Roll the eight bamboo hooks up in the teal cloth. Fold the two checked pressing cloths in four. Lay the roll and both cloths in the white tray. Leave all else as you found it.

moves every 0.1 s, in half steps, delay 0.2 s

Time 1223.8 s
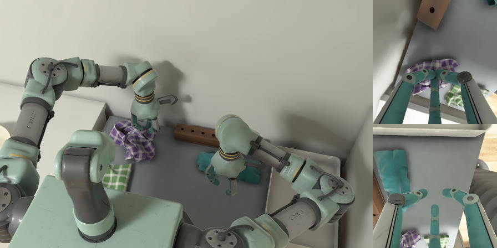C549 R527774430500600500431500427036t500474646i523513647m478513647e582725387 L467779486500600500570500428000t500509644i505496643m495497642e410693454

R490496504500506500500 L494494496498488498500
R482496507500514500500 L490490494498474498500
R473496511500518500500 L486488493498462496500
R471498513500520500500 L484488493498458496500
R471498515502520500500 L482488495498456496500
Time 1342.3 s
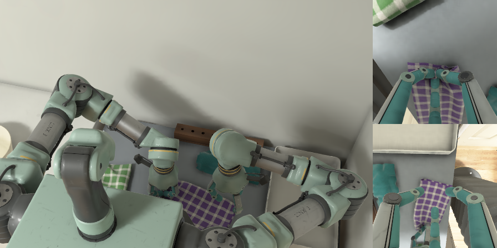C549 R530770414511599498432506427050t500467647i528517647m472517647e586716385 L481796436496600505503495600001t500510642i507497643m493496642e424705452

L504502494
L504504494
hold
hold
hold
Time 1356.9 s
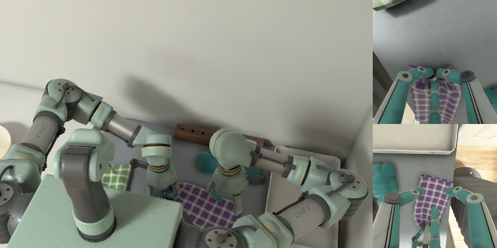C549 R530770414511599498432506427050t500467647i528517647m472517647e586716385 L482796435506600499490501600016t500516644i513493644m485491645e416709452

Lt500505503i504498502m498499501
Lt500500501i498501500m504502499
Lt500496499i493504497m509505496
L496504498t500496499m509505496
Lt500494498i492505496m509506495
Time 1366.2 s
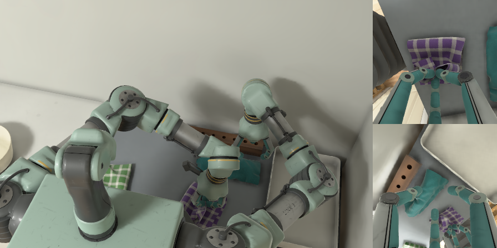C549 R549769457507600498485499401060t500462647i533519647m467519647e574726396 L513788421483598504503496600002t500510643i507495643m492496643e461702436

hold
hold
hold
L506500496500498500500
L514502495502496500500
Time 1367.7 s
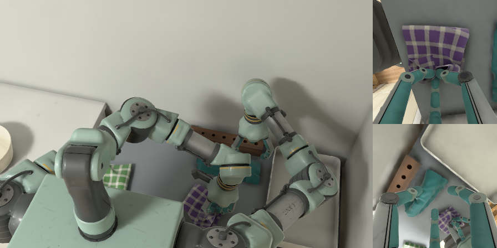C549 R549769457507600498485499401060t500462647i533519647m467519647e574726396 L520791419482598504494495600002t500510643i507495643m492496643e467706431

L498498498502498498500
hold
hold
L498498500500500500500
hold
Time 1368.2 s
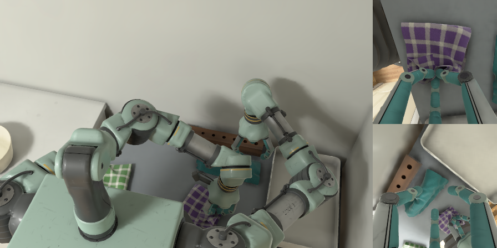C549 R549769457507600498485499401060t500462647i533519647m467519647e574726396 L520792419483598504493494600002t500510643i507495643m492497643e467706431

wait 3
L496496498t500484490i479513483m521511484
L498494498t500495497i492505494m509504494
Lt500509502i507496502m493495502
L498494498t500513504i513493504m487491504
Lt500515504i515491504m486490504
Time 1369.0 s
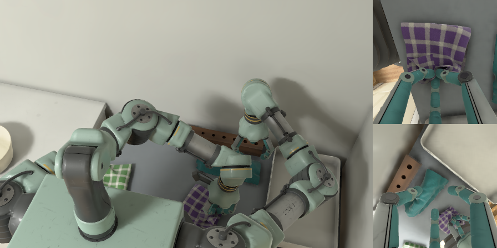C549 R549769457507600498485499401060t500462647i533519647m467519647e574726396 L520792419483598504493495600003t500511643i508495643m492496643e467706430

Lt500507502i509495503m491494503
Lt500502500i503498501m497498501
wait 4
L498488498500500498500
L500478498498500494500
L500468498498500492500
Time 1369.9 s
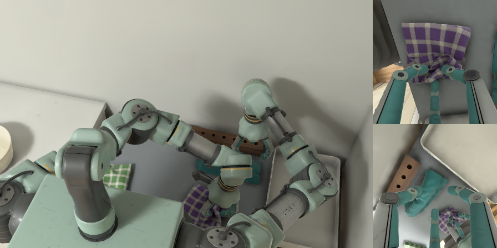C549 R549769457507600498485499401060t500462647i533519647m467519647e574726396 L520792419483598504493495600032t500524647i521488647m479488647e467706431

L498464500498500490500
L494460500498500490500
L490458502498500490500
L484454503496500492500
L482454505496500492500
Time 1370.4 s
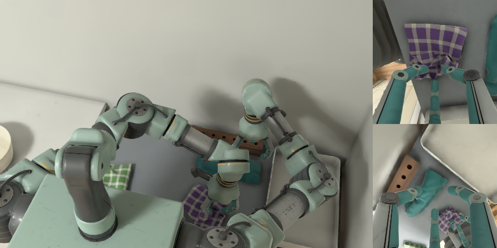C549 R549769457507600498485499401060t500462647i533519647m467519647e574726396 L521786419489599503493496600032t500524647i521488647m479488647e463702434

L484464505
hold
hold
hold
hold
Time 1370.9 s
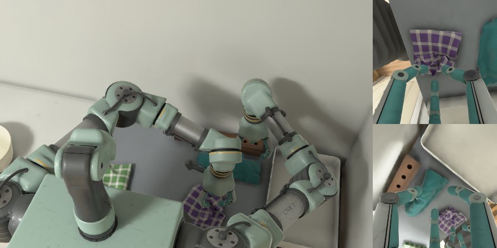C549 R549769457507600498485499401060t500462647i533519647m467519647e574726396 L518779420493600501493498600032t500524647i521488647m479488647e458698438

L486498503498500492500t500504500i503498500m497499500
L474500507497500482500
L465504510497500476500t500506500i506497500m494497500
L464506508495500472500t500503500i503498500m497498500
L470508507495500472500t500507500i507496500m494496500
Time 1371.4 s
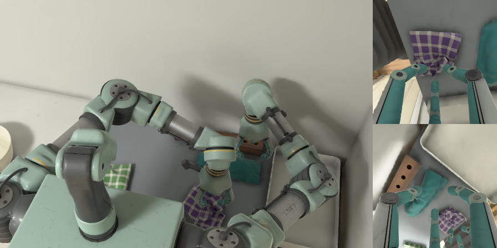C549 R549769457507600498485499401060t500462647i533519647m467519647e574726396 L516779421500600500492500600040t500528647i524486647m476486647e452699442

L474510505495500472500t500503500i503498500m497498500
L480514505495500474500t500508500i507496500m493496500
L484516503495500476500
L490524502497500482500
L494530500
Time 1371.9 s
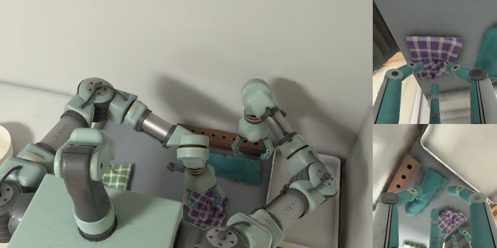C549 R549769457507600498485499401060t500462647i533519647m467519647e574726396 L511782423519598497493504600058t500538647i532481647m468482647e437706448

L496536498
L498538498
L498532498
L498524498
L496514498
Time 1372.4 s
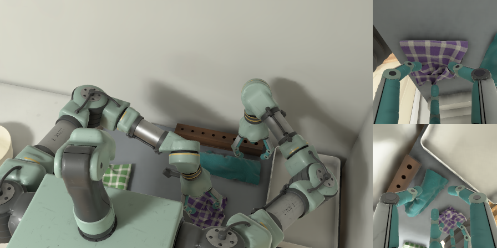C549 R549769457507600498485499401060t500462647i533519647m467519647e574726396 L511789423523597496493506600062t500539647i534481647m466481647e434713448

L496508498
hold
hold
hold
L504498496
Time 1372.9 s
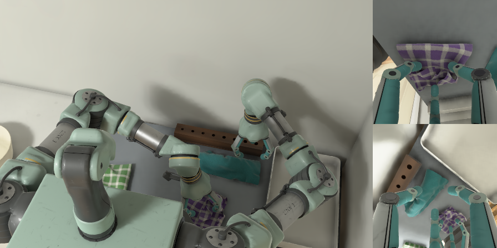C549 R549769457507600498485499401060t500462647i533519647m467519647e574726396 L511792423523597496493505600062t500539647i534481647m466481647e434714448

L510498494
L516496491
L518496491
L518496491
L518498491
L518498491
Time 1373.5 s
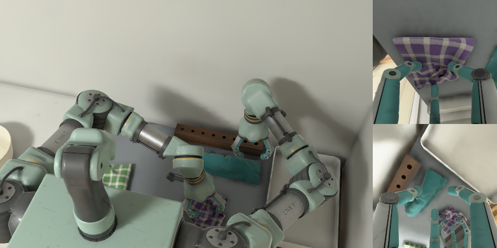C549 R549769457507600498485499401060t500462647i533519647m467519647e574726396 L515792421523597496493506600062t500539647i534481647m466481647e437714447

L518498491
L516496491
L516496491
L516496491
L516498491
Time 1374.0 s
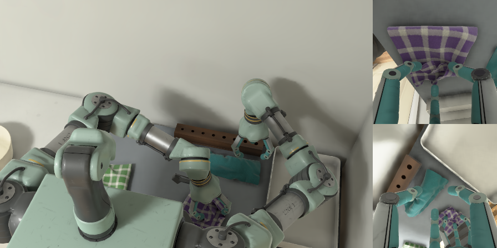C549 R549769457507600498485499401060t500462647i533519647m467519647e574726396 L519792420523597496493506600062t500539647i534480647m466481647e441715445

L512498495
Le510496496
hold
hold
hold
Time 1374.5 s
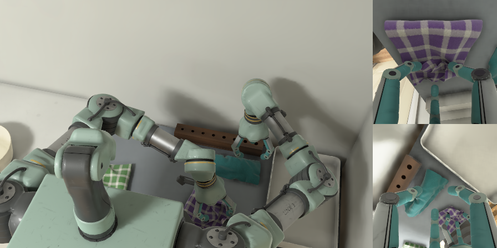C549 R549769457507600498485499401060t500462647i533519647m467519647e574726396 L521792419523597496493505600062t500539647i534480647m466481647e444715444

hold
L486490501
L476482507
L465468512500500502500
L463456514502502506500
L459448516504502510500
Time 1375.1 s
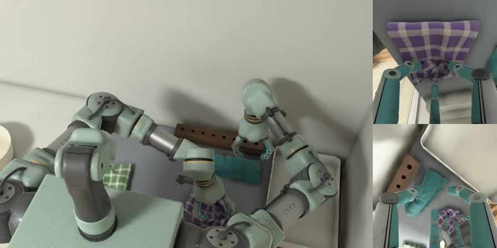C549 R549769457507600498486499401060t500462647i533519647m467519647e574726396 L518790420523597496493505600062t500539647i534480647m466481647e441713445

L459450518503504512500t500503500i503498500m497498500
L457464520503502514500t500504500i504498500m496498500
L455480520503502514500t500503500
L453492520501502514500t500506500i505497500m495497500
L451496522503502514500t500503500i503498500m497498500
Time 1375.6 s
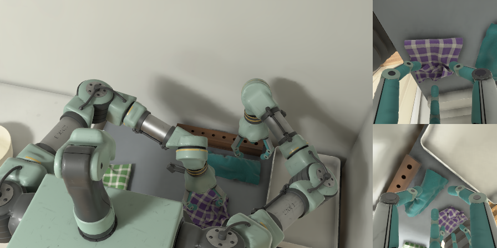C549 R549769457507600498486499401060t500462647i533519647m467519647e574726396 L510782424515599498494503600068t500542647i537479647m463479647e438704448

L449496524501502516500t500508500i507496500m493496500
L449496524503502516500t500503500i503498500m497498500
L447496524503502516500t500508500i507496500m493496500
L445498523503502516500t500504500i503498500m497498500
L443498525503502514500t500509500i508495500m492495500
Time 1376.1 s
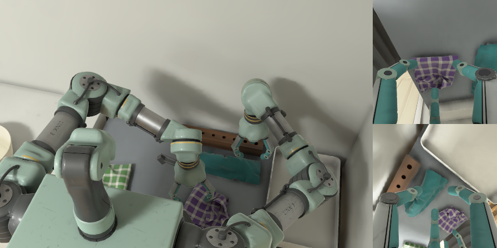C549 R549769457507600498486499401060t500462647i533519647m467519647e574726396 L500781429504600500496500600084t500550647i543475647m457475647e434699450

L441496527503502514500t500504500i504498500m496498500
L439496529503502514500t500509500i508495500m492495500
L441496527501502514500i506497499
L455498520501502512500
hold
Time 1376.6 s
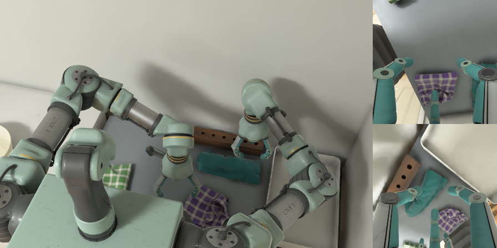C549 R549769457507600498486499401060t500462647i533519647m467519647e574726396 L488781435494600502497498600106t500562647i552470647m448469647e429695451

hold
L496498498500500500500
hold
L498496498
R487496487 Lt500503500i503498500m497498499
